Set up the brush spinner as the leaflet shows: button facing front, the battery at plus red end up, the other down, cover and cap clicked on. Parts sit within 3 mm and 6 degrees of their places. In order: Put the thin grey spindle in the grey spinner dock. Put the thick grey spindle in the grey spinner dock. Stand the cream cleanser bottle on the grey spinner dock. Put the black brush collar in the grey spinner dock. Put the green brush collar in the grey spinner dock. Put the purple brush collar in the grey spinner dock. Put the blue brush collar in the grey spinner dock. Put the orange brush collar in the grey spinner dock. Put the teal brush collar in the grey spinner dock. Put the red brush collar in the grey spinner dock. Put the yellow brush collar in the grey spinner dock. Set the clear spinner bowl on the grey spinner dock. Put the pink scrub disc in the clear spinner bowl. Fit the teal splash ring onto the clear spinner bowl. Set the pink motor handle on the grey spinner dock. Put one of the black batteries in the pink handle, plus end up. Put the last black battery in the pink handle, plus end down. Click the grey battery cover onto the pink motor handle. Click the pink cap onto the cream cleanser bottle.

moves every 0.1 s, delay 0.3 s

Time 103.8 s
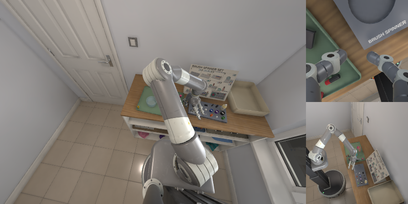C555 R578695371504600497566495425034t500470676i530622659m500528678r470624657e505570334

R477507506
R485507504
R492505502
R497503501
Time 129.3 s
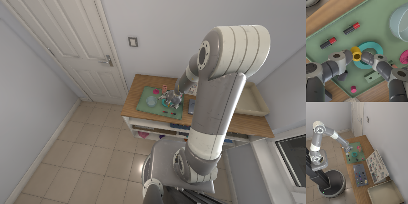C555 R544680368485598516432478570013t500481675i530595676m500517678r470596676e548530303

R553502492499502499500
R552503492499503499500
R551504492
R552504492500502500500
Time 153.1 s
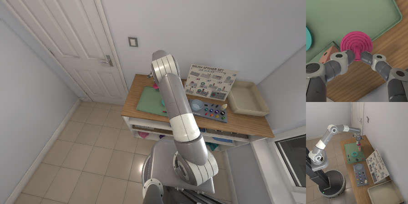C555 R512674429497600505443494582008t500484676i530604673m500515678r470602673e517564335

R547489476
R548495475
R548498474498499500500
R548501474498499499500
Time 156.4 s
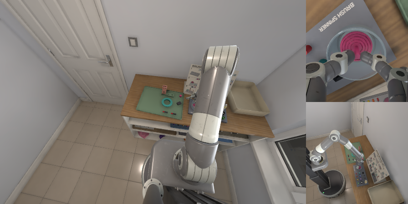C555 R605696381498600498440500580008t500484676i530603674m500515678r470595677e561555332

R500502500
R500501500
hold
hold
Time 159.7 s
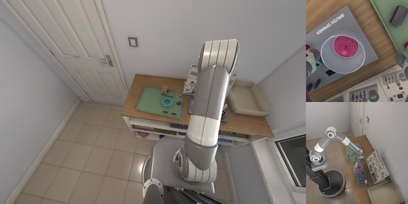C555 R594683383499600499436500577127t500424675i530623659m500575677r470625657e553546326

R475491505500497500500
R475491505500496500500
R475492505500496500500
R475494505500496500500
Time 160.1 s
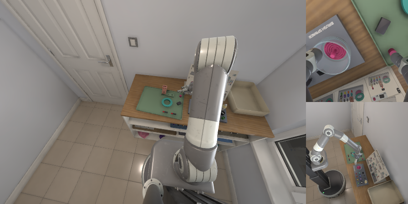C555 R582678386499600500431500573123t500426676i530623659m500572678r470625657e547543322

R475494505500496500500
R474495505500496500500
R474496505500496500500
R474498506500496500500
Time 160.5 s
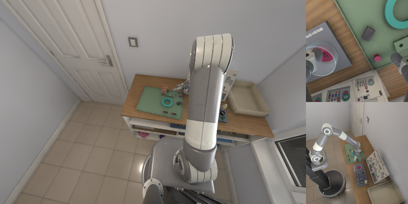C555 R572676388499600500427500569123t500426676i530623659m500572678r470625657e542541320

R474499506500496501500
R474501505500496501500e488502500
R474503505501496500500
R475505505501496500500
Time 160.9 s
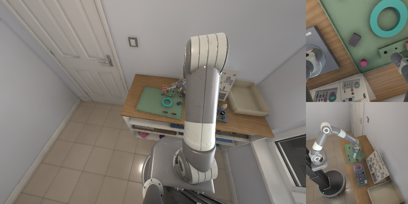C555 R560674390499600500423499564123t500426676i530623659m500572678r470625657e538541319

R476507505500496500500
R477511505500497500500
R478514505501497500500
R480516504501497500500
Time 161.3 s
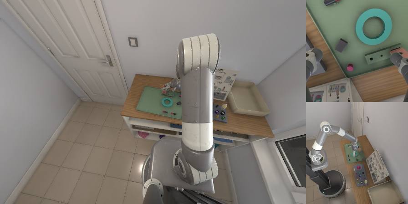C555 R549676392499600500419499559123t500426676i530623659m500572678r470625657e533542320

R484518503500498501500
R489521502500498501500
R492522502
R494520501501499500500
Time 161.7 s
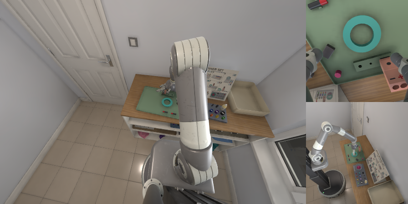C555 R540684394499600500417499556123t500426676i530623659m500572678r470625657e529546323

R497518501
R499517500
R500515500
R500513500
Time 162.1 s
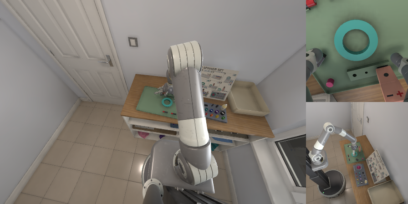C555 R537693395499600501416499554123t500426676i530623659m500572678r470625657e528551328

R500510500
R500507500
R500506500
hold
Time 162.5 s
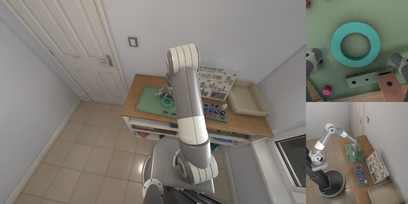C555 R537699395499600501416499554123t500426676i530623659m500572678r470625657e528554331

R500501500
hold
hold
R500503499e496502501
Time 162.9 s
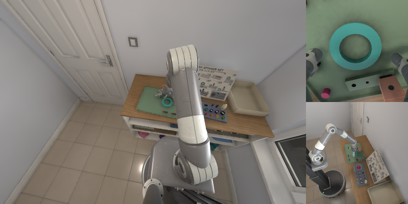C555 R537701395499600501416498554123t500426676i530623659m500572678r470625657e528555332

R501506499
R501509500
R502511500
R501512499
R500510499t500502500i500502498m500495500
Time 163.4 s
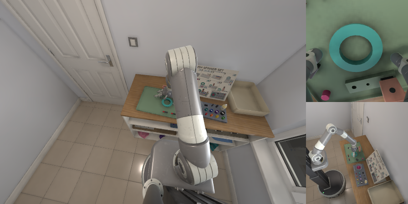C555 R538703395499600501416498554123t500426676i530623659m500572678r470625657e528557333

R500506500t500503500m500494500
R500504500t500503500m500494500
Rt500503500m500494500
R500501500t500503500m500494500
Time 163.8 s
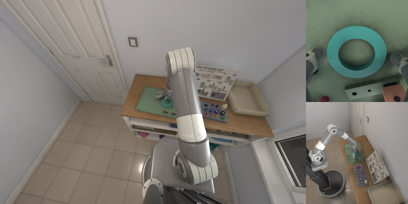C555 R538707394499600501416498554118t500427676i530622660m500569678r470625657e528559335

Rt500503500m500494500
Rt500504500m500494501
Rt500504500m500494501
Rt500504500m500494500
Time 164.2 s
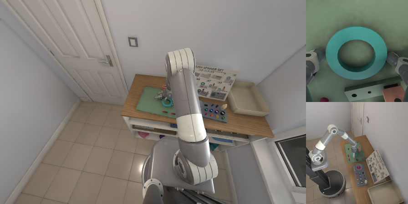C555 R538708394499600501416498554109t500430676i530622660m500562678r470625657e528560335

R501499500t500504500m500500499
R501494500i500502498m500494500r500499501
R500486500t500508501i500499501m500487500r500495504
R500476499t500512501i500495504m500479499r500493506
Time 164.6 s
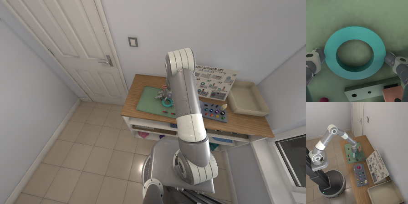C555 R538708394499600501416498554102t500433676i530622660m500558678r470625657e528560335

R502468499i500492506m500481499r500493506
R508461498t500515500i500491507m500479498r500492506
R517457497499499500500i500492506r500492506
R529460494t500515500i500492505r500492506
